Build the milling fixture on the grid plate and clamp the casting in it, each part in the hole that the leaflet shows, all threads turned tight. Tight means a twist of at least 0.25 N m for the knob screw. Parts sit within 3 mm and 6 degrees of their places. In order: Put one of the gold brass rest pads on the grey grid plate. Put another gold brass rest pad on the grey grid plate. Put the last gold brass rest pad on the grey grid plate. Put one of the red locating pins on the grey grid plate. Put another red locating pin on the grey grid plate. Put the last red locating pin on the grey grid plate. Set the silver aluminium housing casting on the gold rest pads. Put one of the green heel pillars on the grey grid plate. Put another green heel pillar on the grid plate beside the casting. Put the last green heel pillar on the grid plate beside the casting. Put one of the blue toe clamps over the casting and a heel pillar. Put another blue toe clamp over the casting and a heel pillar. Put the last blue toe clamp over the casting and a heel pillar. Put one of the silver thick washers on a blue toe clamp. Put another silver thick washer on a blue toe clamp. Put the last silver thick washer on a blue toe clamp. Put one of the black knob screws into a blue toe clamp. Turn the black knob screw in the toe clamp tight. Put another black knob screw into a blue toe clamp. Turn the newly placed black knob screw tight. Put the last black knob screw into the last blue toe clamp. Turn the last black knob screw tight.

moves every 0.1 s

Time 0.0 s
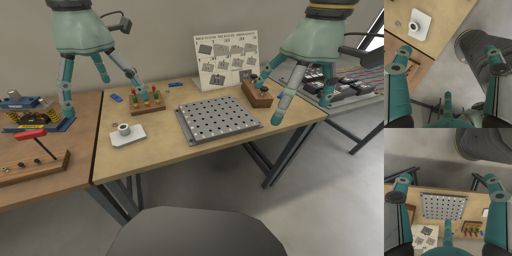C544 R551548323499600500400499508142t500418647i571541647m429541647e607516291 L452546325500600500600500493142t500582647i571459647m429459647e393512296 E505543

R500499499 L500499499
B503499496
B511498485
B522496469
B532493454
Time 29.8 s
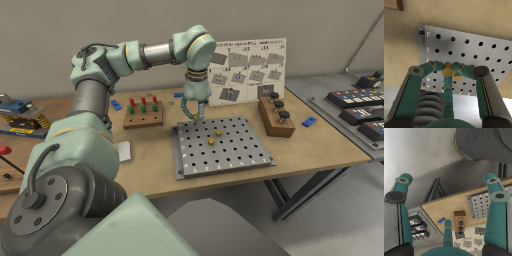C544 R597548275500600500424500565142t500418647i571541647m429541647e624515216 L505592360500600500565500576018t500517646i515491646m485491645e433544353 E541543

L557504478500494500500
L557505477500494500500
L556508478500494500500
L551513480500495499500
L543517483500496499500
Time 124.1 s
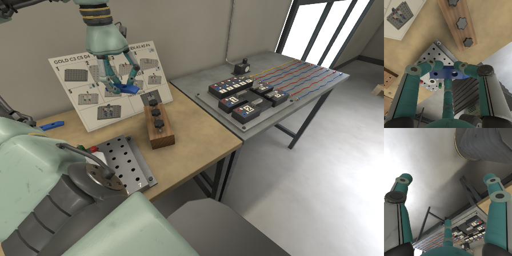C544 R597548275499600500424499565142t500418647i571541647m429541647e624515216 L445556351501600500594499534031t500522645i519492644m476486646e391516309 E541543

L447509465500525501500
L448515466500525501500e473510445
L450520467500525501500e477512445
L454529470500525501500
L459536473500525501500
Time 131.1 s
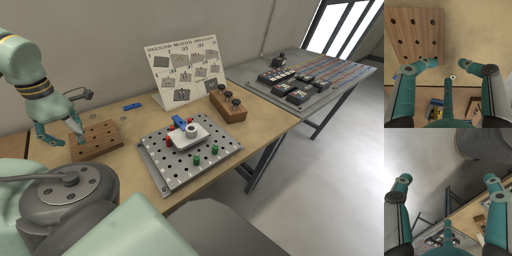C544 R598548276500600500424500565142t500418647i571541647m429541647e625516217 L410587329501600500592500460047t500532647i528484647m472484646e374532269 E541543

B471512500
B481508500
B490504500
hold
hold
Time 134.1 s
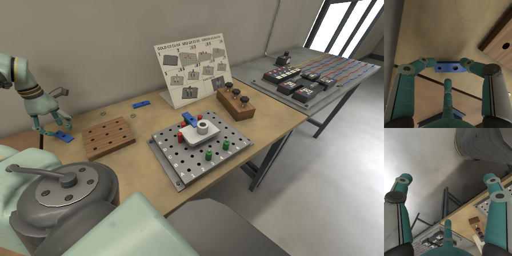C544 R598548275499600500424499565142t500418647i571541647m429541647e625516216 L364609363500600500600500509053t500535647i530483647m470483646e375544294 E541543

hold
hold
hold
L501506496
L502514493
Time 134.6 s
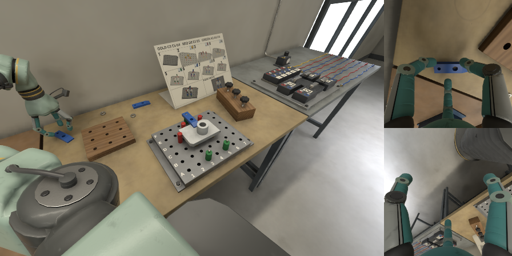C544 R597548275500600500424500565142t500418647i571541647m429541647e625516216 L364610362500600500600500508053t500535647i530483647m470483646e375544293 E541543

L502518493
L500516496t500495500i496502500m503502500
L500510498t500487500i490506500m510506500
L500504499i490506500m510506500
L500501498t500489500i489506500m510506500
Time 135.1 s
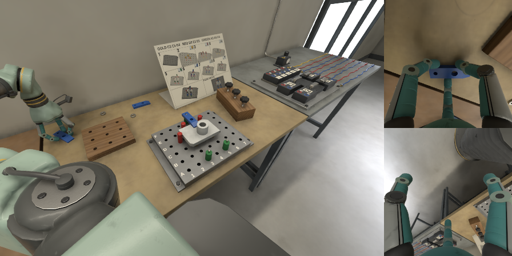C544 R597548276499600500424499565142t500418647i571541647m429541647e624516216 L365616362500600500600500508037t500525647i522487647m476485647e374547292 E541543

Lt500499500i495503500m499500500
Lt500497499i498501499m502502499
Lt500494497i495502497m507505497
Lt500490496i491504495m512508495
L500500499t500489496i489505495m514509495
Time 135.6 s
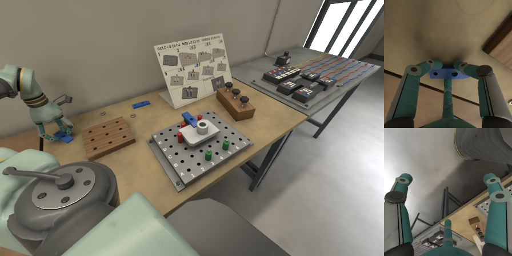C544 R597548276500600500424500565142t500418647i571541647m429541647e624516217 L364616361500600500600500508031t500522646i519491645m476486646e374547293 E541543

L501494499
L503486499501499500500t500492497i491501497
L513475496501495500500i493499498
L527466493500490500500i493498498e499490490
L542466489500482500500
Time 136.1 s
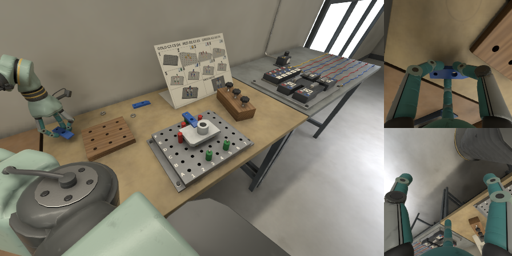C544 R598548275500600500424500565142t500418647i571541647m429541647e625516216 L369609360500600500599500514028t500519646i517492645m475485647e375543290 E541543

L552472488500474500500
L557480486500468500500
L560486487500466500500t500495498i492497499m514510494e500504502
L561490486500466499500e500511506
L561492486500466499500e501513511
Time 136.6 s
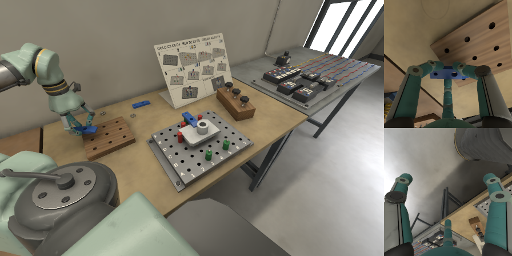C544 R597548275500600500424500565142t500418647i571541647m429541647e624516216 L398600355499600500578500562029t500519646i516491646m475485648e374543288 E541543

L561492486500465499500e503513517
L561493486500465500500e506515525
L561493486500465500500
L561493486500465499500
L561493486500465499500
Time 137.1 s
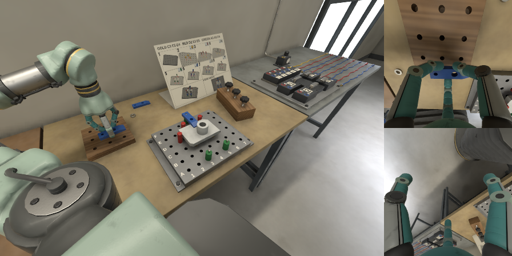C544 R597548275500600500424500565142t500418647i571541647m429541647e624516216 L426598349499600500534500594028t500519646i516491646m474485648e376550299 E541543

L561494486499466499500t499496498i493497498m515510493
L561494486499466499500t500494497i493504496m515509494
L561493486500465499500
L561493485500465500500
L561493485500465500500i493500497
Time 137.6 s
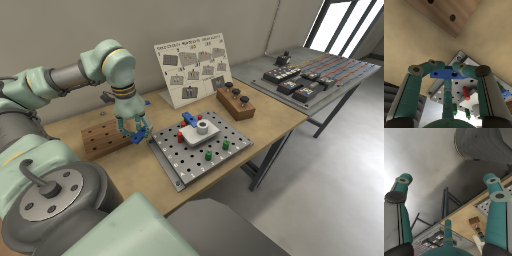C544 R597548275500600500424500565142t500418647i571541647m429541647e624516216 L455596343499600500479500598027t500518645i516494644m475485647e388553321 E541543

L561493485500465500500
L561493486500465499500
L561493486500465499500e559498547
L561494486500465499500i493498498m514510494e563498543
L561493486500465499500e568497538
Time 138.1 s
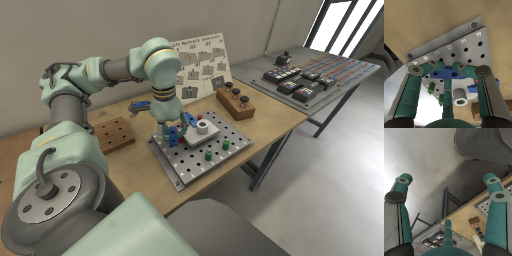C544 R597548275500600500424500565142t500418647i571541647m429541647e624515216 L484593338500600500431500572027t500518645i516494644m475485648e414552345 E541543

L560494486500467499500
L557496486500471499500
L552500487500478500500
L536505491500487500500
L519508494500494499500
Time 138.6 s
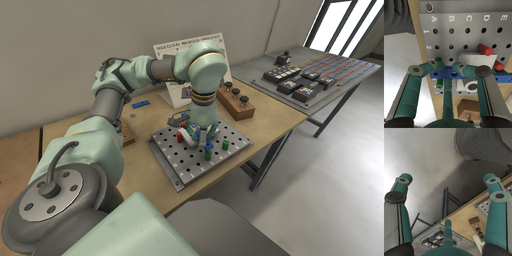C544 R597548275499600500424500565142t500418647i571541647m429541647e623515216 L505593333499600500410499544027t500518645i516493644m475485648e443554356 E541543

L506506497500498499500i493497498m514511494
hold
hold
hold
L500499500
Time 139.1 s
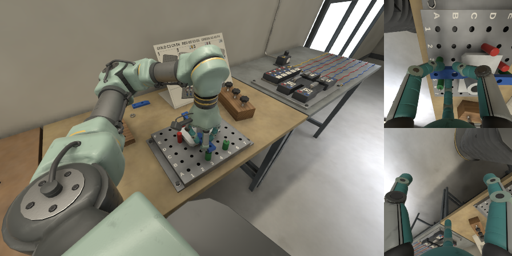C544 R597548275500600500424499565142t500418647i571541647m429541647e624516216 L507595333500600500409500542027t500518645i515493644m474486648e444555357 E541543

Li494502497m515508494
hold
hold
hold
L499498498501500498500
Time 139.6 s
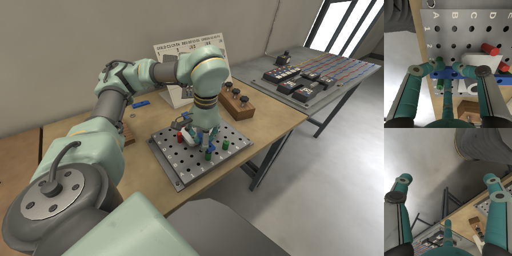C544 R597548275499600500424499565142t500418647i571541647m429541647e624516216 L507595333500600500409500542027t500518645i516494644m475485648e444555357 E541543

L497499497504500495500
L496501497504500494500i493499498m514510494
L497503498
L499504498501500499500
L500504499
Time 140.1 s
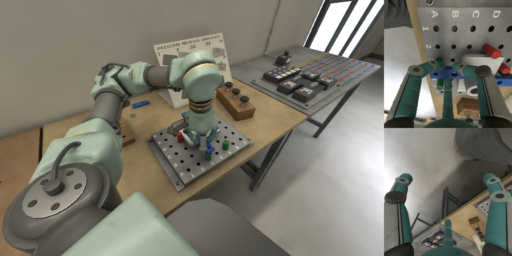C544 R597548275500600500424500565142t500418647i571541647m429541647e624516216 L507597332506600504409503542027t500518645i515494644m475485648e441557356 E541543

L500505498
L500504499
L499503499
hold
L500500499i493498498m513511494
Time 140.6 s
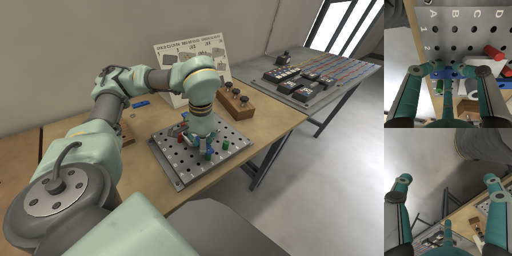C544 R597548275499600500424500565142t500418647i571541647m429541647e624516216 L506599332505600504409503542027t500518645i515494644m474485648e441558356 E541543

Lt500497499i496499499m507506497
Lt500501500i500501500m501500500
L500497499t500502500i502500500m499499500
L502496500t500503500i503499500m498499500
L502496500t500503500i503497500m497498500
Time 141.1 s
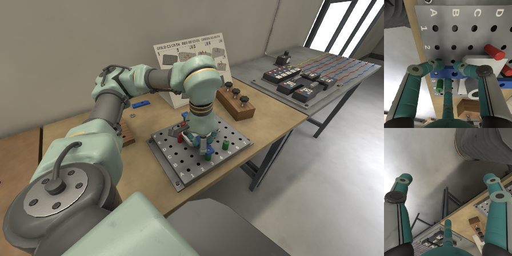C544 R597548275500600500424500565142t500418647i571541647m429541647e624516216 L507599333505600504409503542032t500521645i518494644m472484648e441558356 E541543

Lt500509500i509493501m495497499
Lt500509501i511491502m498498499
L500499499t500508501i510491502m502501499
Li504495501
Li501498501
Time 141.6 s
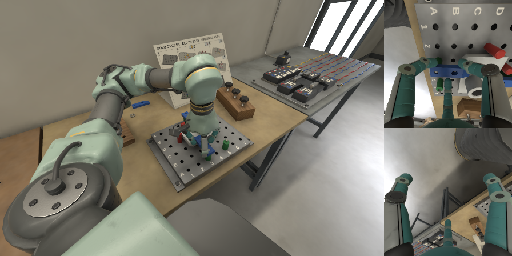C544 R597548275499600500424499565142t500418647i571541647m429541647e624516216 L507599333505600504409503542049t500531646i528484646m471483647e442558356 E541543

hold
hold
L499499499
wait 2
L500492499
L498483501500501500500t500503500i502499500m498499500
L492471508500506500500
L484464517501512501500
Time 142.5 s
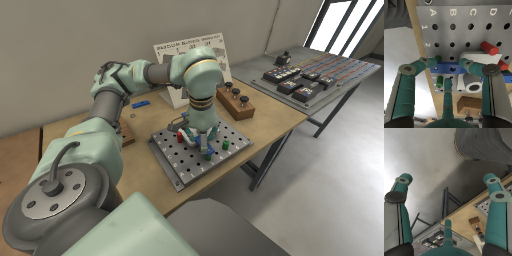C544 R597548275499600500424499565142t500418647i571541647m429541647e624516216 L506594334505600504411503545051t500534646i529483647m471483647e440555356 E541543

L473468529501524501500
L464478539501535502500
L458491545501542502500
L457499547502544503500
L457506547502545503500
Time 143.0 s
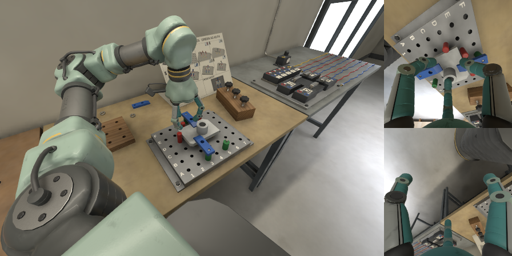C544 R597548275500600500424499565142t500418647i571541647m429541647e624516216 L490585352505600502445501584053t500534646i530483647m470483647e421548348 E541543

L458509546502545503500
L458511546502545502500
L458512546502545502500
L458514546502546502500
L458514545501546502500
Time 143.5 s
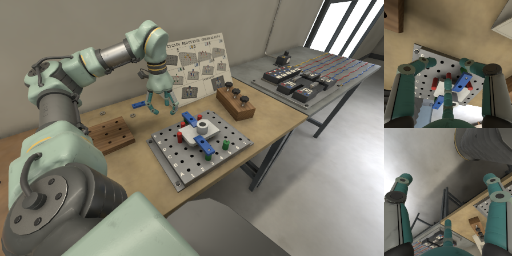C544 R597548275500600500424500565142t500418647i571541647m429541647e624516216 L470591374503600501514498599053t500534646i530483647m470483647e408550341 E541543

L459514545501545502500
L459513545501545502500
L459514546502545502500
L458514546501546501500
L458514545501546501500
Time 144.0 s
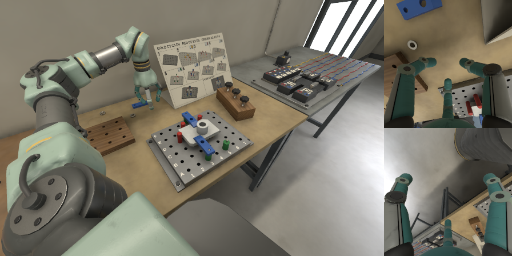C544 R597548275500600500424500565142t500418647i571541647m429541647e624516216 L450599395501600500576499565053t500534646i530483647m470483647e407551340 E541543

L459514545501545501500
L462514543501543501500
L465515539501539501500
L475514528501528501500
L485512516501516501500
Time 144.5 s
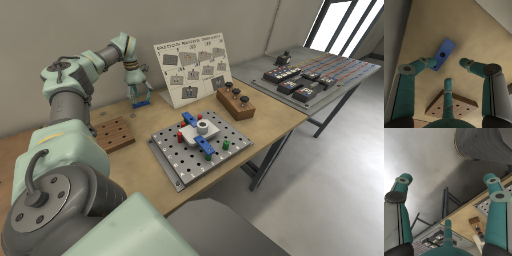C544 R597548275500600500424500565142t500418647i571541647m429541647e624516216 L433607414501600499600499508053t500534646i530483647m470483647e416551346 E541543

L494507506
hold
hold
L500498499
hold
hold
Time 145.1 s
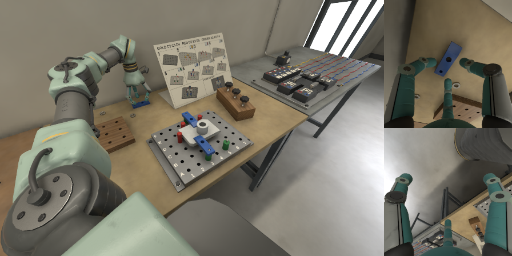C544 R597548275500600500424500565142t500418647i571541647m429541647e624516216 L431609416500600500600500502053t500534646i530483647m470483647e418552347 E541543

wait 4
L501497498
hold
hold
L500498498
hold
hold
L499506496
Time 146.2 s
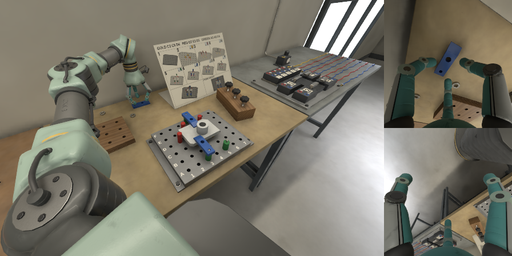C544 R597548275500600500424500565142t500418647i571541647m429541647e624516216 L431609416500600500600500502053t500534646i530483647m470483647e418552347 E541543

L498513493
L498517494
L500515496t500496501i496503500m504502500
L500510498t500489501i489506500m511506500
L500505498t500488500i489506500m511506500
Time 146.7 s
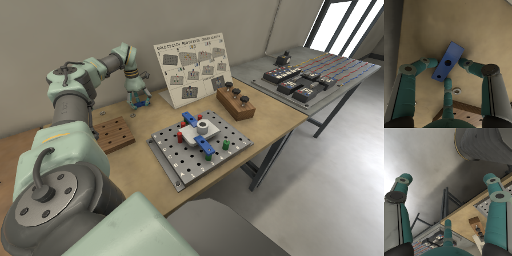C544 R597548275500600500424500565142t500418647i571541647m429541647e624516216 L431615415500600500600500502045t500530647i527485647m473484647e416554346 E541543

Lt500493499i494503499m506503499
L500501498500499500500t500498498i495503497m503502497
Lt500497497i491505495m506503496
Lt500495497i487507494m508504496
Li488507496m507502498
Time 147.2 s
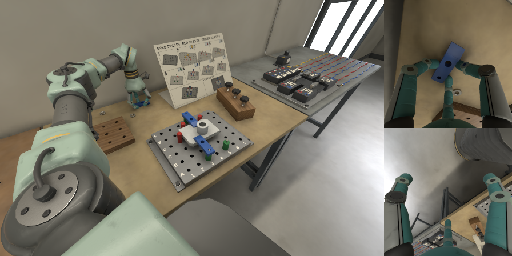C544 R597548275500600500424500565142t500418647i571541647m429541647e624516216 L431616415500600501600500503034t500524645i524486646m479490645e416554346 E541543

L501498497t500494498m508501498
L501492497
L502483497m507500498
L505467495500498500500i487508495
L510453491500495500500m507499498
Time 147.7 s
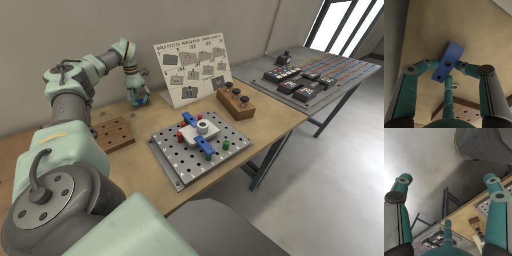C544 R597548275500600500424500565142t500418647i571541647m429541647e624516215 L432609414500600500600500505032t500523645i524486647m480490645e415553345 E541543

L519444485500490500500
L526443480500485500500i488508495
L533447475500482500500m507498498
L536452472500481500500e503482500
L540457469500480500500e505483501
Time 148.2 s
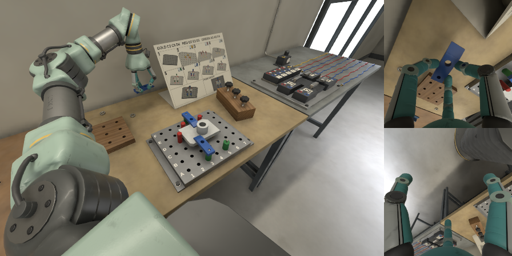C544 R597548275500600500424500565142t500418647i571541647m429541647e624516215 L445585405500600500596500529032t500523645i524487647m481489645e414545344 E541543

L542459468500480500500i488506495m507503497e508483502
L544462466500480500500e511482503
L544464466499481500500e514481504
L546467465499481500500e517477504
L546469465499480500500i488507495e519476504
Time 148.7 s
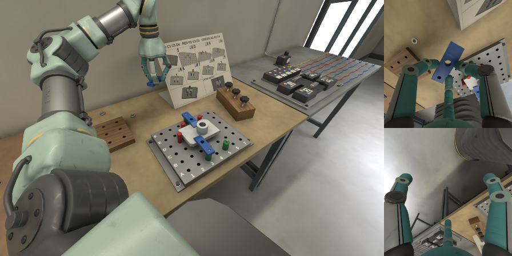C544 R597548275500600500424500565142t500418647i571541647m429541647e624516216 L464571391499600500583500555032t500523645i524486646m481491644e418537344 E541543

L547470464500480500500m507500498e521477504
L547471463500480500500t500495498i489508495e525480506
L548473463500480499500e528480506
L549476463500480499500e531481506
L550479462500480499500m507499498
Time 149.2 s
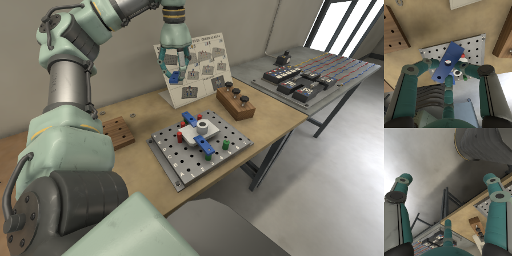C544 R597548275500600500424500565142t500418647i571541647m429541647e624515216 L489557374500600500559500581031t500523645i524487646m481491644e428526347 E541543

L550483462500480500500
L551490461499480500500
L551497461499480500500e541496509
L550508462500480500500
L547519464500480500500
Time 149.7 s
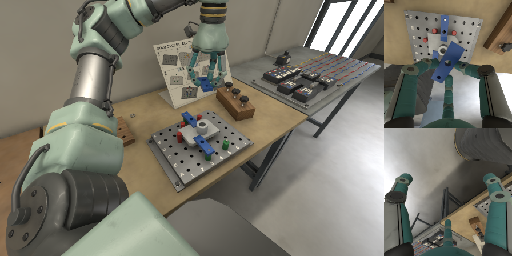C544 R597548275500600500424500565142t500418647i571541647m429541647e624515216 L512557357499600500531500595031t500523645i524487647m481491644e446523351 E541543

L540533469500480499500
L533544474500480499500
L524553481500480499500
L517557486500481500500
L510557491500484500500
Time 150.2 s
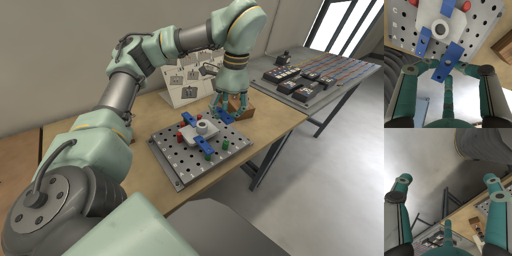C544 R597548275499600500424499565142t500418647i571541647m429541647e624516216 L526580347499600500500500600031t500523645i524487647m481491644e459539357 E541543

L505553494500488500500m507498498
L502541497500493499500
L500526498500496499500
L500512499i487506495m506503497
hold
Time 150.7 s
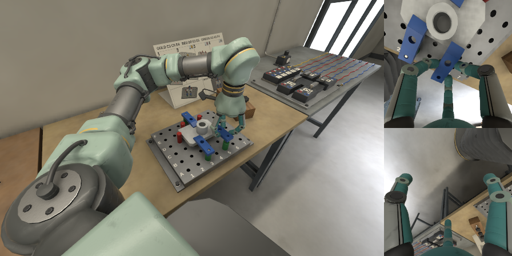C544 R597548275499600500424499565142t500418647i571541647m429541647e624515216 L527595346500600500491500600032t500522645i525486647m482490644e460552358 E541543

hold
L499498499i488507495m507500498
Li488508495
hold
Lm507499498
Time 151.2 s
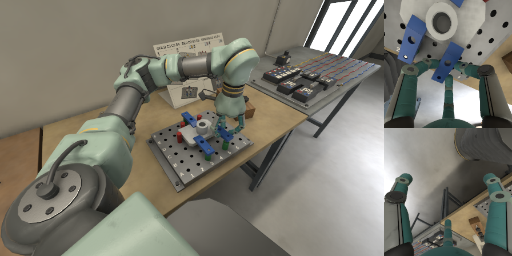C544 R597548275499600500424499565142t500418647i571541647m429541647e624516216 L527595346500600500491500600031t500522645i524486647m481492644e460553358 E541543

Li488508495
hold
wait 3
L499499500
hold
hold
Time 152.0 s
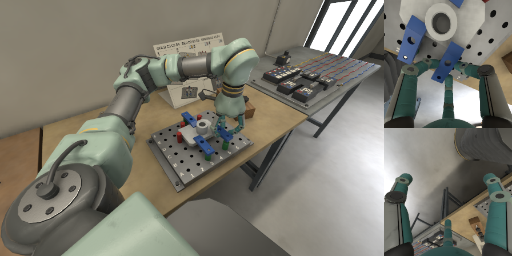C544 R597548275499600500424499565142t500418647i571541647m429541647e624516216 L527596346500600500491500600031t500522645i524486647m482492644e459553358 E541543

Li488508495m507498498
hold
hold
hold
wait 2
L500498499499501502500
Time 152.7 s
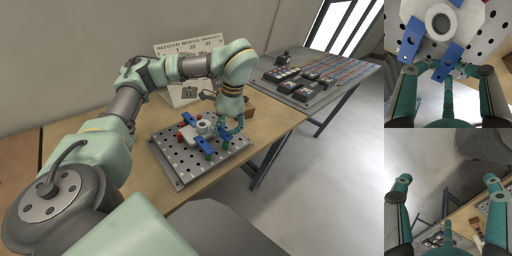C544 R597548275499600500424499565142t500418647i571541647m429541647e624516216 L527596346500600500491500600031t500522645i525487647m482491644e459553358 E541543

L501499499497502504500
L501500499497502504500
L501502499498501503500
L500504498
L499505498
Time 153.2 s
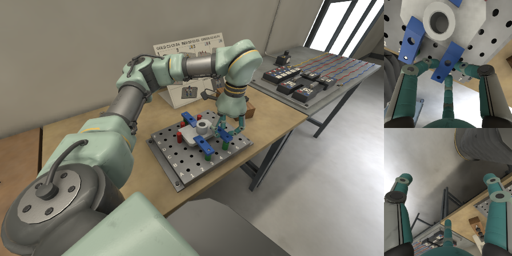C544 R597548275499600500424499565142t500418647i571541647m429541647e624516216 L527597346495600496493503600031t500522645i525487647m482491644e462552358 E541543

L499505499
L499504499
L500503499i488509495m507497499
L500501499
L500500499
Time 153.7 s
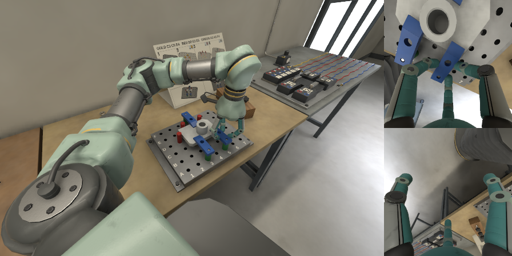C544 R597548275499600500424499565142t500418647i571541647m429541647e624516216 L527599346495600496493503600031t500522645i525487647m482491644e461554358 E541543

L500500499t500496499i487506495m505502498
L499499499t500501500i492503497m500499499
L499498499t500507501i498499499m494495501
Lt500510502i503498500m491493502
Lt500509502i503498500m491492503
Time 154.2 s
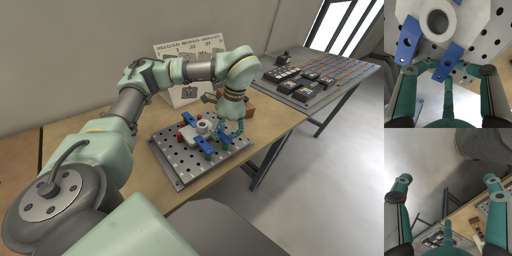C544 R597548275499600500424499565142t500418647i571541647m429541647e624516216 L527600346495600497493503600039t500528646i525485647m478488645e461554358 E541543

Li503498500m493494502
Li501499500m497498500
hold
L500496499t500499500m501501500
L500489499
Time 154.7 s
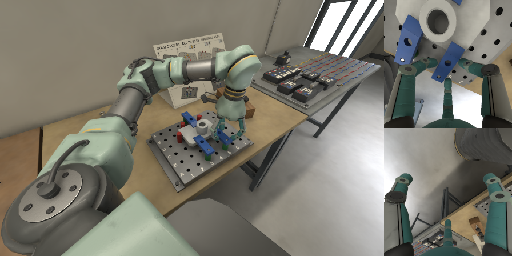C544 R597548275499600500424499565142t500418647i571541647m429541647e624516216 L527599346495600497493503600049t500532647i528484647m472484646e461554358 E541543

L497480498501500499500
L489469496502500498500
L481467494502500497500
L479480493502500497500
L483496495501500497500
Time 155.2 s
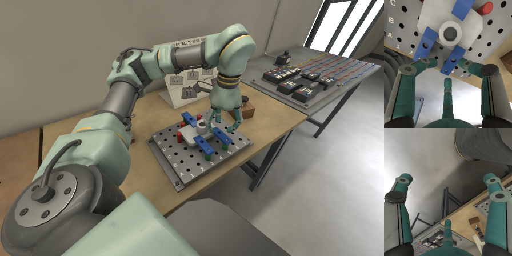C544 R597548275499600500424499565142t500418647i571541647m429541647e624516216 L522589345498600499493501600048t500531647i528484647m472484647e456548358 E541543

L491503497
hold
hold
hold
hold
Lt500501500i501500500m499499500
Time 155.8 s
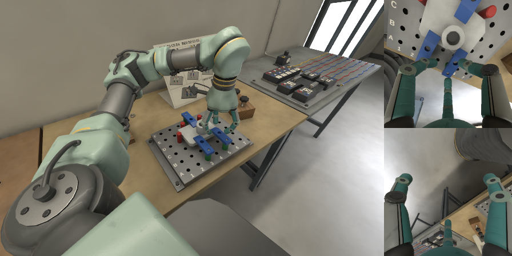C544 R597548275499600500424499565142t500418647i571541647m429541647e624516216 L520590344500600499493501600048t500531647i528484647m472484647e453549358 E541543

Lt500510503i508495503m491495503
Lt500525504i523487504m477487504
Lt500540501i535480501m467481501
Lt500539497i535480497m466480497
Lm476486496
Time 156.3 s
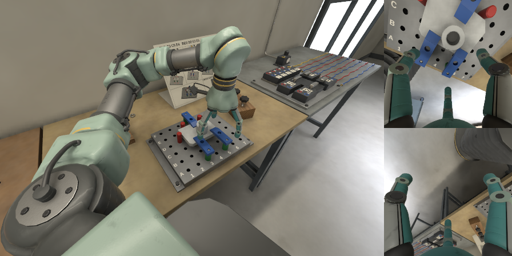C544 R597548275499600500424499565142t500418647i571541647m429541647e624516216 L520590344500600499493501600132t500575649i564463649m437464649e453549358 E541543

Lt500512497
Lt500505498
Lt500502499
Lt500501500
hold
L499497499t500491501i495503500m505503500
